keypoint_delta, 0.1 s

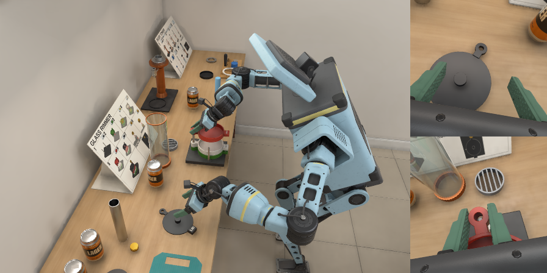R -54 1001 1281, -70 71 9, 14 1 99, 26. L -91 1069 884, -67 72 20, 28 0 96, 89. Base. Camera 1146, 0 63 78, 100 0 0

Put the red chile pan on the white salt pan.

R500509500504500526496500474 B500500500
